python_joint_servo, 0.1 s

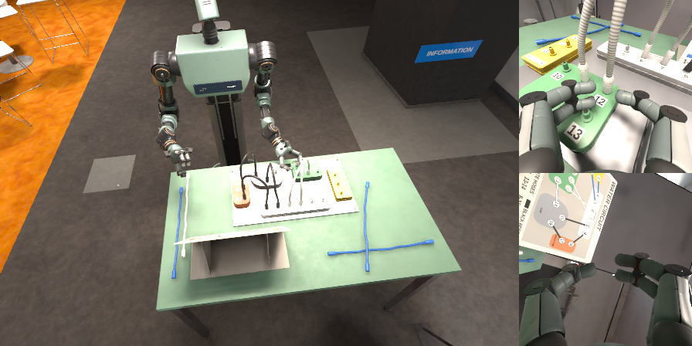R joints -14 11 129 51 -31 -59, 533 -161 284, 90 44 -1, -17 36 92, 23, tips 0 -20 129, 12 19 131, -12 20 131. L joints -33 -2 120 -54 -34 150, 420 340 76, 80 46 -39, 50 -86 1, 23, tips 0 21 130, 12 -19 131, -12 -20 131. Torso joints 750. Base. Camera 1305 95 1188, -62 4 -78, 11 99 -4
right.servo_j([-0.244, 0.186, 2.243, 0.891, -0.534, -1.034])
right.gripper.move(0.023)
right.move_thumb(0.000, -0.020, 0.129)
right.move_index(0.012, 0.019, 0.131)
right.move_middle(-0.012, 0.020, 0.131)
left.servo_j([-0.584, -0.031, 2.096, -0.950, -0.595, 2.625])
left.gripper.move(0.023)
left.move_thumb(0.000, 0.021, 0.130)
left.move_index(0.012, -0.019, 0.131)
left.move_middle(-0.012, -0.020, 0.131)
torso.move(0.750)
base.move(0.000, 0.000, 0.000)

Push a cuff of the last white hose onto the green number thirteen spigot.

right.servo_j([-0.244, 0.184, 2.243, 0.890, -0.536, -1.035])
left.servo_j([-0.659, -0.041, 2.216, -0.849, -0.692, 2.603])
left.gripper.move(0.024)
left.move_index(0.012, -0.020, 0.130)
left.move_middle(-0.012, -0.020, 0.130)
